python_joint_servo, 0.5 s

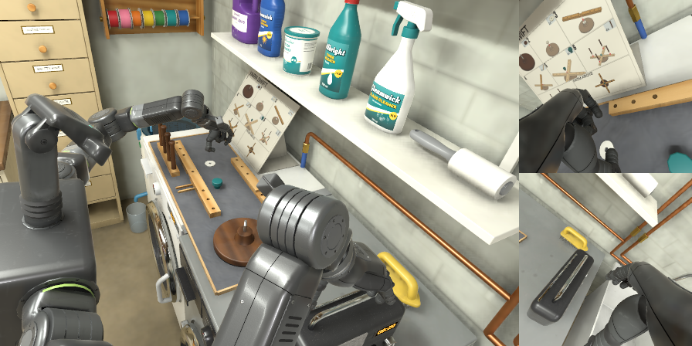R joints 150 67 -91 92 -84 101 -155, 440 -395 332, 0 0 -100, 100 0 0, 96, tips 15 -12 123, 21 106 124, 4 106 125, -13 107 122, -28 104 102. L joints 97 65 -67 99 62 -89 53, 562 394 115, 0 0 -100, -92 -40 0, 31, tips 16 -15 110, 16 -79 109, 6 -44 74, -10 -40 66, -22 -39 59. Torso joints 183. Base. Camera 167 -611 762, 41 72 -57, 89 -44 8
right.servo_j([2.610, 1.178, -1.590, 1.609, -1.471, 1.762, -2.700])
right.gripper.move(0.096)
right.move_thumb(0.015, -0.012, 0.123)
right.move_index(0.021, 0.106, 0.124)
right.move_middle(0.004, 0.106, 0.125)
right.move_ring(-0.013, 0.107, 0.122)
right.move_little(-0.028, 0.104, 0.102)
left.servo_j([1.684, 1.127, -1.167, 1.726, 1.075, -1.547, 0.917])
left.gripper.move(0.031)
left.move_thumb(0.016, -0.015, 0.110)
left.move_index(0.016, -0.079, 0.109)
left.move_middle(0.006, -0.044, 0.074)
left.move_ring(-0.010, -0.040, 0.066)
left.move_little(-0.022, -0.039, 0.059)
torso.move(0.183)
base.move(0.000, 0.000, 0.000)

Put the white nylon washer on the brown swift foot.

right.servo_j([2.608, 1.183, -1.588, 1.600, -1.477, 1.764, -2.716])
left.servo_j([1.516, 1.257, -1.195, 1.713, 0.998, -1.379, 0.988])
left.gripper.move(0.032)
left.move_thumb(0.015, -0.015, 0.108)
left.move_index(0.016, -0.079, 0.108)
left.move_middle(0.006, -0.044, 0.075)
left.move_ring(-0.009, -0.040, 0.066)
left.move_little(-0.021, -0.039, 0.060)
